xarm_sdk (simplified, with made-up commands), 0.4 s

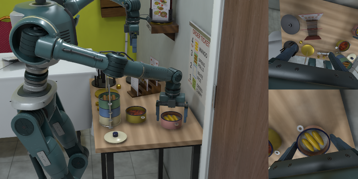R 580 -64 31, 0 0 -100, 99 -11 0, 110. L 399 257 267, 0 0 -100, 14 -99 0, 110. Base. Camera 463 -1502 812, -3 91 -41, 100 3 -1
right.set_servo_cartesian([580.1, -64.1, 31.2, -179.9, -0.2, 83.8])
right.set_gripper_position(850)
left.set_servo_cartesian([398.7, 256.9, 267.4, 179.8, 0.0, 8.1])
left.set_gripper_position(850)
base.move(0.0, 0.0, 0.0)

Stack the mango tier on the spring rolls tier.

right.set_servo_cartesian([580.2, -64.0, 31.2, -179.9, -0.1, 83.7])
right.set_gripper_position(695)
